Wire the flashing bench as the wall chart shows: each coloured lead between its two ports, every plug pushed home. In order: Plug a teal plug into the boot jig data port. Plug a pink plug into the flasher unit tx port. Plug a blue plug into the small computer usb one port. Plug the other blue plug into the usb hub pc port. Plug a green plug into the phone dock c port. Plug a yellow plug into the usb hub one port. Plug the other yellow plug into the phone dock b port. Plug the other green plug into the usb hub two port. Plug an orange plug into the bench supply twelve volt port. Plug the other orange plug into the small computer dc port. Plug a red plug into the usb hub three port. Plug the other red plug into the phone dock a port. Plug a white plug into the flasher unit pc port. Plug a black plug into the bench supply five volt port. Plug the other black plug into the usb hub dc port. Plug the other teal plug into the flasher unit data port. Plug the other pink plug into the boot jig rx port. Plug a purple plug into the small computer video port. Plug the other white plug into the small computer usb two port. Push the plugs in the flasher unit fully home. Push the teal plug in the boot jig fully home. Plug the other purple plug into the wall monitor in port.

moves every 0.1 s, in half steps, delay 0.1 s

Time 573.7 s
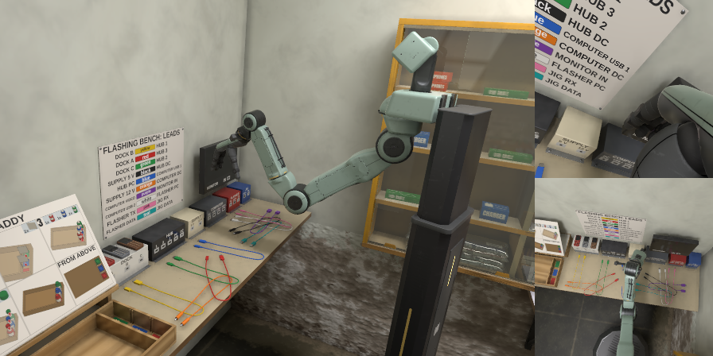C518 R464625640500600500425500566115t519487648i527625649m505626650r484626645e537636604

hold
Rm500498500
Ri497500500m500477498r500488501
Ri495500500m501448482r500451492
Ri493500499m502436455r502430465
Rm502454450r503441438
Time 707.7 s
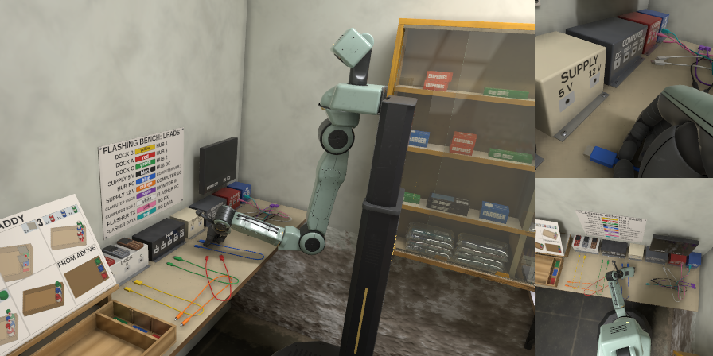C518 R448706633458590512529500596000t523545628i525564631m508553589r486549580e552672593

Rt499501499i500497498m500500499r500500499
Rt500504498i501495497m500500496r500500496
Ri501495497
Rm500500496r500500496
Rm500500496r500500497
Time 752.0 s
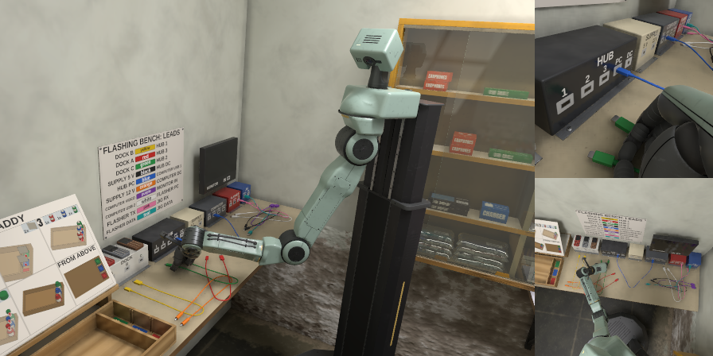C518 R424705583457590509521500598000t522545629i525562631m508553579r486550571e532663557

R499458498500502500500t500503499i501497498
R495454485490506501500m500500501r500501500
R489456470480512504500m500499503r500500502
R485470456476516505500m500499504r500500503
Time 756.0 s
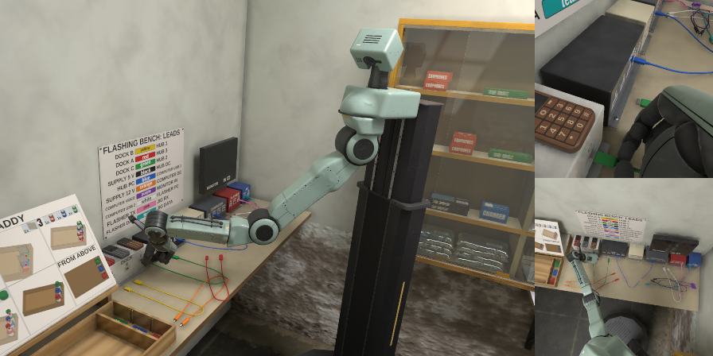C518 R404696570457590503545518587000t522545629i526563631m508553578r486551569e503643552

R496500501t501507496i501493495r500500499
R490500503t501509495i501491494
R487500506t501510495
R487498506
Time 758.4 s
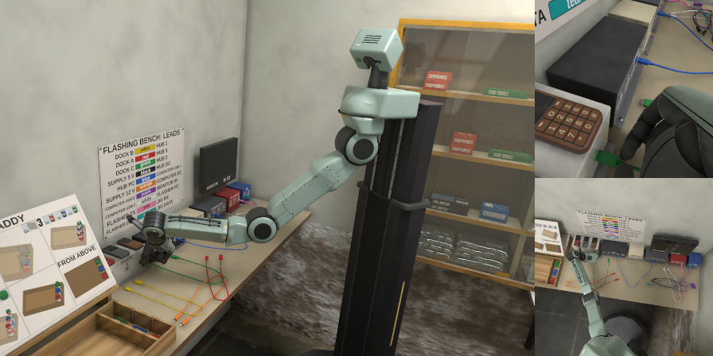C518 R402697571457590503545518587002t521540629i524569631m508553578r486551569e502642552

Rt501499500i500504500m500499508r500499507
Ri500499500m500500506r500499506
Rt500501500i500497500m500500504r500499505
R501500502i500498500
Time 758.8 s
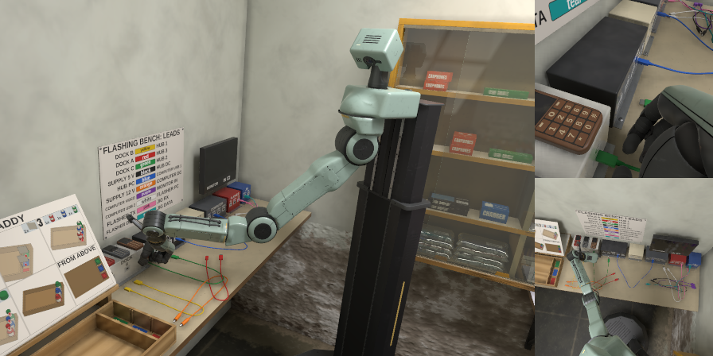C518 R402696571457590503545518587007t522538629i524576631m508552587r486549578e502642552

hold
hold
hold
hold
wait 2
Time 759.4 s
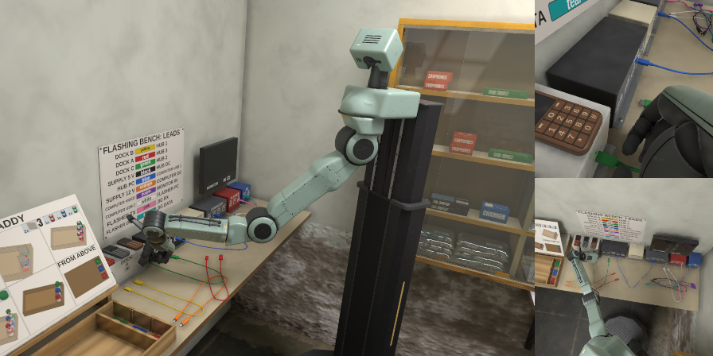C518 R402696571457590503545518587006t522539629i524574631m508552589r486549579e502642552

hold
hold
hold
hold
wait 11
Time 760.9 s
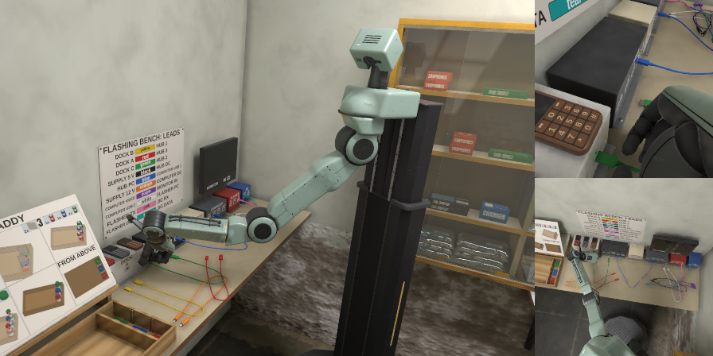C518 R402696571457590503545518587006t522539629i524574631m508552589r486549579e502642552

hold
hold
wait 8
Rt500498500i500502500
hold
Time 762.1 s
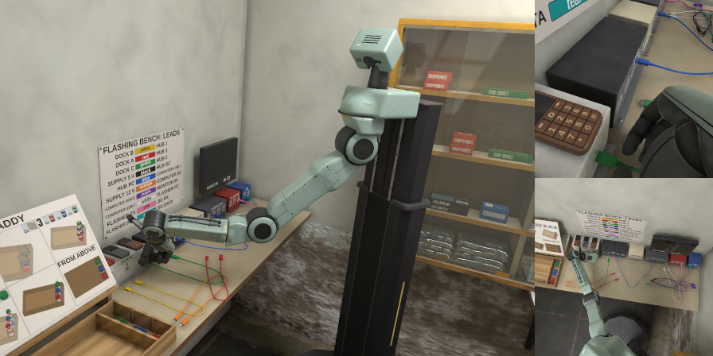C518 R402696571457590503545518587006t522539629i524574631m508552589r486549579e502642552

Rt500498500
hold
hold
R501490498
R505474496
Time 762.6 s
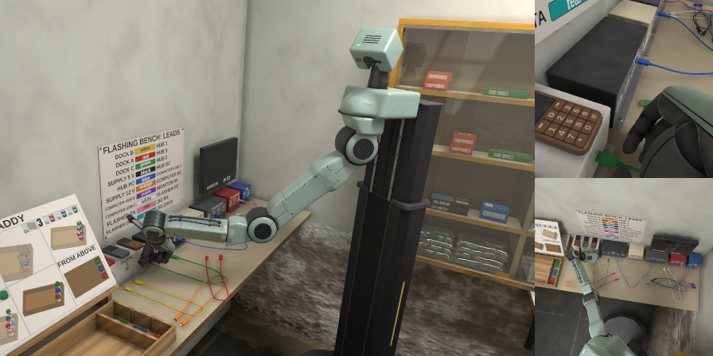C518 R402696571457590503545518587009t522537629i524576631m508552589r486549579e502642552

R517458493
R527450486
R525474463506490498500
R514506442513480496500
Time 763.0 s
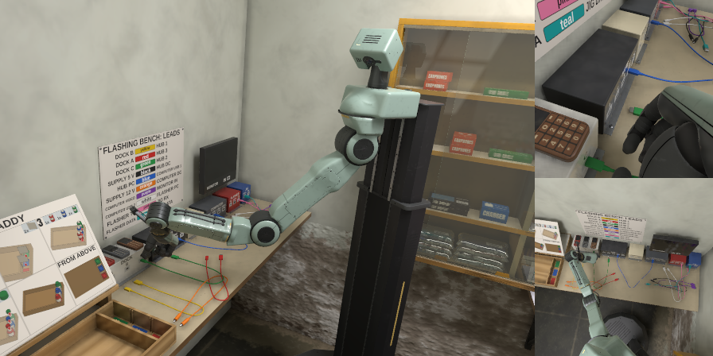C518 R406687568456590503544518588009t522537629i524576631m508552589r486549579e504644551

R509526431517476495500
R506528429516476497500
R506534438516474499500
R508540450517474501500
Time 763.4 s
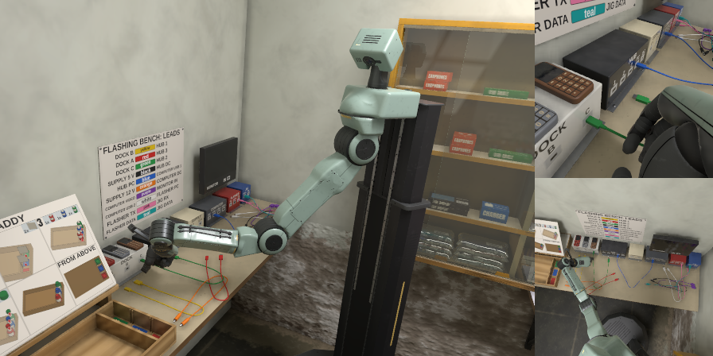C518 R409692554458590506528506596009t522537629i524576631m508552589r486549579e510648544

R505532469511482501500
hold
hold
hold
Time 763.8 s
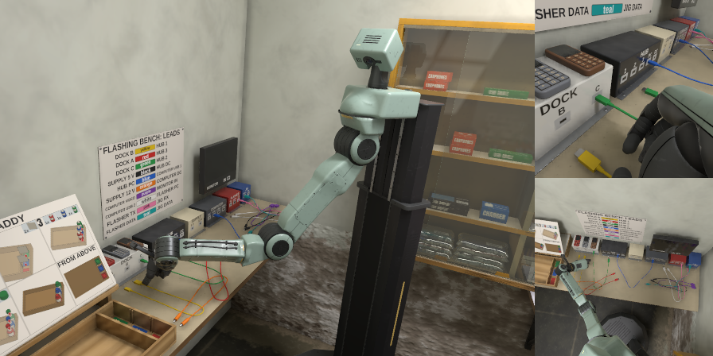C518 R409697548457590508517500599009t522537629i524576631m508552589r486549579e514650541

R500500500
hold
R496504499
R478524504
